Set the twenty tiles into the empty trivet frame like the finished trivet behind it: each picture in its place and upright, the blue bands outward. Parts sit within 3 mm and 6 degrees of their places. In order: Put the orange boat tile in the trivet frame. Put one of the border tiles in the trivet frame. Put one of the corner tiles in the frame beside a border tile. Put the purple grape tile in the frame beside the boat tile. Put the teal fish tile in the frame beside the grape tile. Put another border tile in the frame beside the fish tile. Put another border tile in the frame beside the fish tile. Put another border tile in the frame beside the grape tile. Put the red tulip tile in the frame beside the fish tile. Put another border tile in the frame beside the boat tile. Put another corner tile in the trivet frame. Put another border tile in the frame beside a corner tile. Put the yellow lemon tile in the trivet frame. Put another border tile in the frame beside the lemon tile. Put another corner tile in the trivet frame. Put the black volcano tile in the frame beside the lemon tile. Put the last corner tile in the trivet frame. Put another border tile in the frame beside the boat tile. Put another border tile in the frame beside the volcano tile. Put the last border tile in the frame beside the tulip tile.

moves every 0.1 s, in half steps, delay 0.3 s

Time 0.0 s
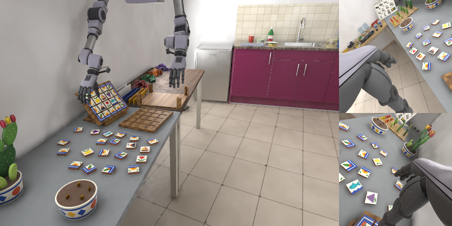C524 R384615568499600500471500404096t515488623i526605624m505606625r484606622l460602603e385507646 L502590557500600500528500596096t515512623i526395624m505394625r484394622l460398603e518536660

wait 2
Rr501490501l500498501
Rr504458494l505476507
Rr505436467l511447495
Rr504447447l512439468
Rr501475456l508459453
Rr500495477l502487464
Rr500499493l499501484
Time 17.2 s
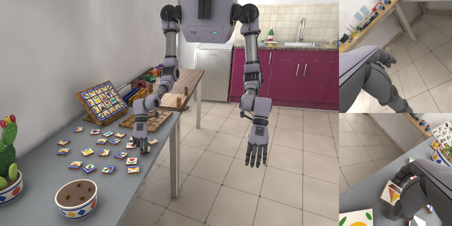C524 R461663507500600500500500400056t515511624i524583626m505582625r489540566l473538559e497589598 L581645461500600500541500591096t515512623i526395624m505394625r484394622l460398603e610592561

Rt501510498i500499499m500498498r500500497l500500497
R500498500t502515497i500497499m500495498
R500484500t501513498i500495499r500500497
R500468500t501514498i499492499m500491498r500500497l500500498
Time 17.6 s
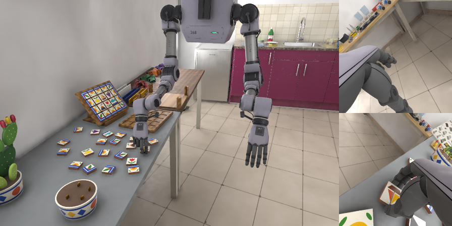C524 R461663507500600500500500400044t514516625i523575626m505575626r489540566l473538559e497589598 L581645461500600500541500591096t515512623i526395624m505394625r484394622l460398603e610592561

R500460506500498500500l500500498
R497456516500494500500r500500497l500500498
R495452540502486500500r500500497l500500498
R491448565502476500500
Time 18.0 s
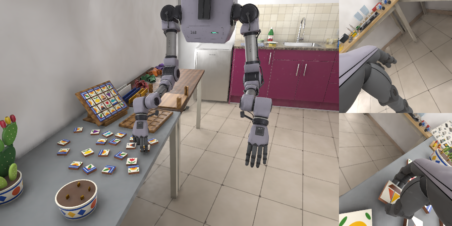C524 R461659508500600500500500400043t515518624i523577625m505576625r489540562l473538556e498590599 L581645461500600500541500591096t515512623i526395624m505394625r484394622l460398603e610592561

R488466593500466498500r500501497l500501498
R486484615500458498500
R483496627500456500500
R484500625500456498500r500501499l500501498
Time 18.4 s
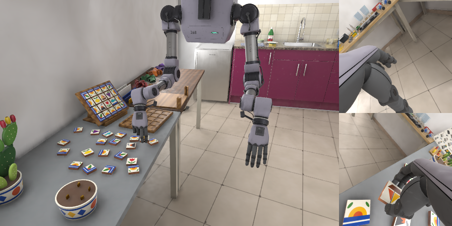C524 R460649516499600500511501401043t515518624i523576625m505576625r489540559l473538554e498592607 L581645461500600500541500591096t515512623i526395624m505394625r484394622l460398603e610592561

R486502625502454498500
R484500625502454498500
R483502627500456498500
R484502625500456498500
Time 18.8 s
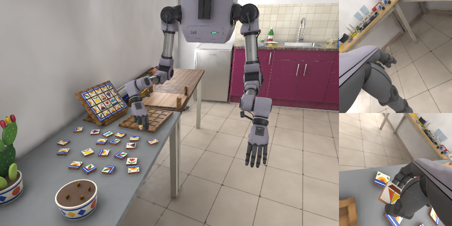C524 R457647542499600500541500409043t515518624i523576625m505576625r488541557l473539552e487594631 L581645461500600500541500591096t515512623i526395624m505394625r484394622l460398603e610592561

R486504625500456498500
R484506625500456498500
R485510613502460498500
R488514597502466498500
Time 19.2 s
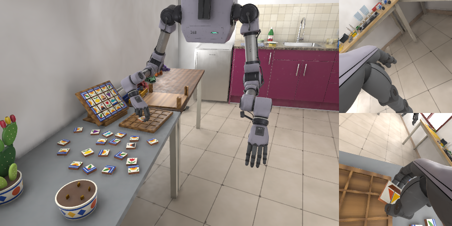C524 R454647569499600500569500428043t515518624i523576625m505576625r488542556l472540551e471585655 L581645461500600500541500591096t515512623i526395624m505394625r484394622l460398603e610592561

R490514573500474500500
R492512550500482500500
R496508524
hold
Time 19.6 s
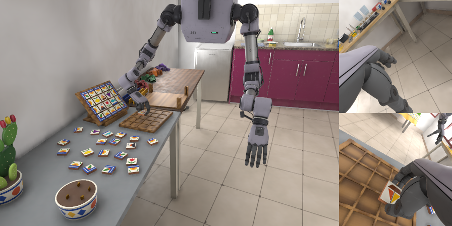C524 R452649594500600500588500452043t515518624i523576625m505576625r488542556l472540551e457570671 L581645461500600500541500591096t515512623i526395624m505394625r484394622l460398603e610592561

hold
hold
R502518498500496500500t500511499i500495500m500494499r500501500
R506534499500494500500t500504500i500498500m500498500
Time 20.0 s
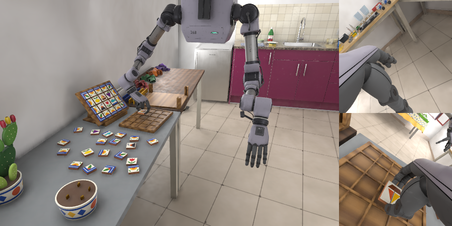C524 R451651601500600500591500459043t515518624i523576625m505576625r488542556l472540551e455567674 L581645461500600500541500591096t515512623i526395624m505394625r484394622l460398603e610592561

R508530497t500499500i500501500m500501500r500499500
R502518498t500501500i500500499m500499500r500499500
R498510502t500501500m500500499
Rt501500500i500501500
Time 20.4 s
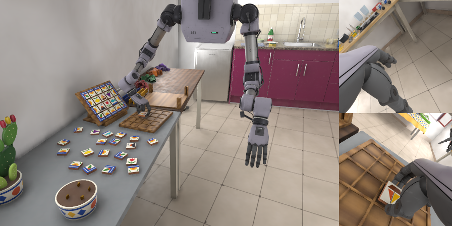C524 R452655600500600500592500461044t514517625i523576626m505576625r488543556l472540551e459571672 L581645461500600500541500591096t515512623i526395624m505394625r484394622l460398603e609592561

R500502500t500498500i500503501m500503500
Rt501494499i501507500m500507500r500500502l500499501
Ri500505500r500499505l500499504
Rt500496500m500504500r500499506
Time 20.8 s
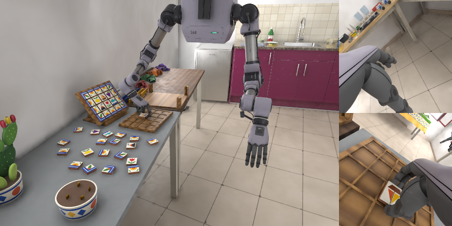C524 R452657600500600500592500461047t515515625i523578625m505577625r488542556l472540551e461573670 L581645461500600500541500591096t515512623i526395624m505394625r484394622l460398603e610592561

R500498500t500499500r500499506l500499505
R500484500r500499505l500499505
R500468498t500499500i500501500m500501500
R495462490t500496500i500504500m500504500r500500502l500500503
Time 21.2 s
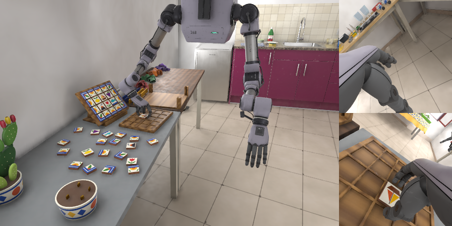C524 R452657600500600500592500461058t515510624i524583625m505583625r489541561l473539554e461573670 L581645461500600500541500591096t515512623i526395624m505394625r484394622l460398603e610592561

R486464475500502500500
R470470445500504500500
R457478418500504500500t500499500
R446488395500506500500
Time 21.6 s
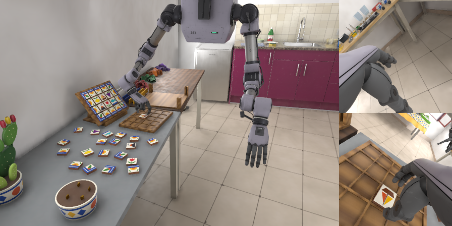C524 R451651599500600500592500461062t515508624i524585625m505585625r489540565l473538559e457570672 L581645461500600500541500591096t515512623i526395624m505394625r484394622l460398603e610592561

R439498387500508500500
R436504380500508500500
R437506382500508500500
R443512393500506502500
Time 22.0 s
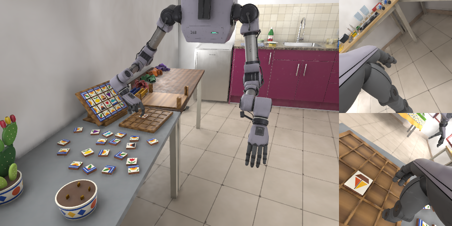C524 R441647580500600500590500457066t515506624i524587625m505587625r489540566l473538560e455576658 L581645461500600500541500591096t515512623i526395624m505394625r484394622l460398603e610592561

R451520410500506502500
R465522433
R477520458
R488514481500502502500
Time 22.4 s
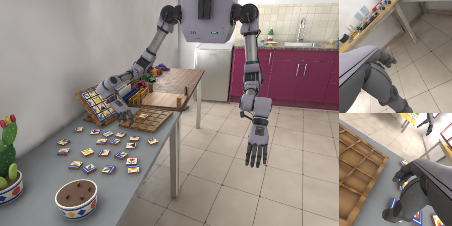C524 R428649555501600500588499453066t515506624i524587625m505587625r489540566l473538560e455582626 L581645461500600500541500591096t515512623i526395624m505394625r484394622l460398603e609592561

hold
hold
R500500502500500502500
R500500500
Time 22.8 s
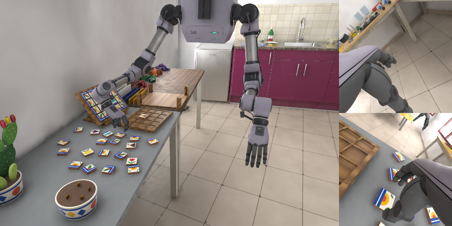C524 R423652547501600500587499451066t515506624i524587625m505587625r489540566l473538560e454579609 L581645461500600500541500591096t515512623i526395624m505394625r484394622l460398603e609592561

R500504500t500503500i500498500m500498500
R500530500i500499500m500499500
R498552500t500508500i500496500m500497500r500500499l500500499
R498546500t500503500r500500501l500499500
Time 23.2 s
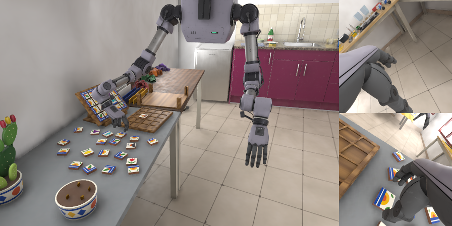C524 R423653547500600500587500451066t515506624i524587625m505587625r489540566l473538560e454580610 L581645461500600500541500591096t515512623i526395624m505394625r484394622l460398603e610592561

R498526500t500502500i500499500m500499500
R500514500t500506500i500497500m500496500r500500499l500500499
R502508500t500503500m500497500r500501500l500501500
Rt500506500i499493500m500494500r500500501
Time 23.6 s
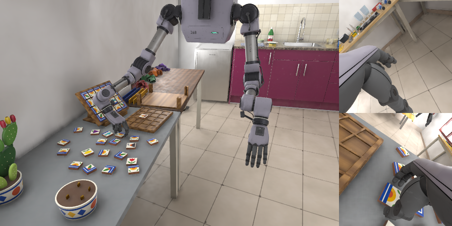C524 R423661547500600500587500451057t515512624i524584625m505584625r489540566l473537559e454578604 L581645461500600500541500591096t515512623i526395624m505394625r484394622l460398603e610592561

R498500500t500506500i499492500m500492500r500500501l500500501
Rt500510500i499490500m500490500
Rt500499500i500499500m500496500
R500498500t500505499i500498499m500500499r500500499l500500499
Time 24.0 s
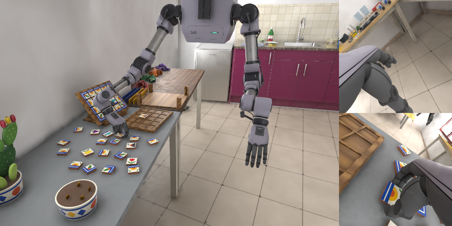C524 R423663547500600500587500451048t515516624i523579625m505580625r489540566l473538559e454577602 L581645461500600500541500591096t515512623i526395624m505394625r484394622l460398603e610592561

R500484500t501512498i500497499m500498499r500500497l500500497
R500468502t501516497i500495499m500496498
R501464506t501514498i500494500r500500497
R507464513t501514498i499491499m500492498r500500497l500500498
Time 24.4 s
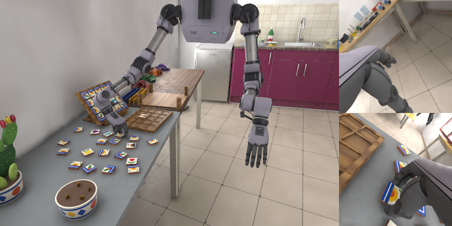C524 R423662547500600500587500451045t515517624i523577625m505577625r489540566l473538559e454577602 L581645461500600500541500591096t515512623i526395624m505394625r484394622l460398603e610592561

R516454529498498500500l500500498
R526446552r500500497l500500498
R540462580500498500500m500493499r500500497l500500498
R550482598500496498500
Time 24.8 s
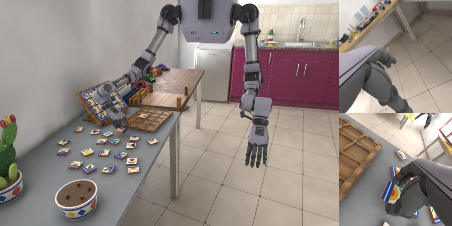C524 R424654549499600500587500451043t515519624i523577625m505577625r489540562l473538556e455580610 L581645461500600500541500591096t515512623i526395624m505394625r484394622l460398603e610592561

R553496607500496498500i499493499m500494499r500501497l500501498
R553500607500496498500
R553502607
R551504607500496498500r500501499l500501498
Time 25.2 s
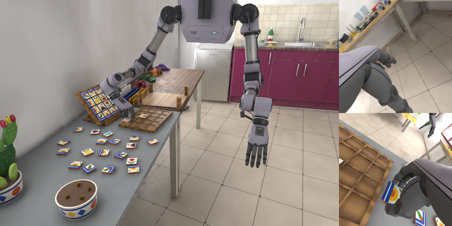C524 R433647567499600499588501453043t515518624i523576625m505577625r489540559l473538554e455582636 L581645461500600500541500591096t515512623i526395624m505394625r484394622l460398603e610592561

R551504607
R553502607500496498500
R551504607
R550508602500496500500
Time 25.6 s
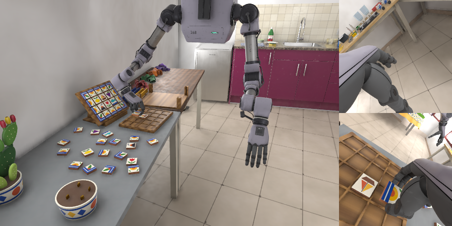C524 R445647590499600500590501456043t515518624i523576625m505577625r488542557l473539552e454572664 L581645461500600500541500591096t515512623i526395624m505394625r484394622l460398603e610592561

R548512596
R543514584500498498500
R533514565500498498500
R521512542
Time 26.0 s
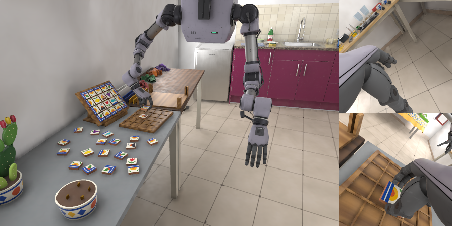C524 R456648613499600500591501458043t515518624i523576625m505577625r488542556l472539551e450554682 L581645461500600500541500591096t515512623i526395624m505394625r484394622l460398603e610592561

R510506519
hold
hold
hold
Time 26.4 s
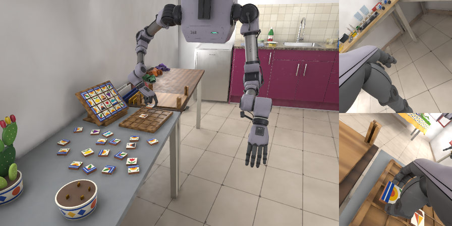C524 R463651626500600499591500459043t515518624i523576625m505577625r488542556l472539551e451546689 L581645461500600500541500591096t515512623i526395624m505394625r484394622l460398603e610592561

hold
hold
R500516500t501507499i500496499m500497499
R502532498t499500500i500499500m500499500
R504528498502502500500t500499500i500501500m500501500
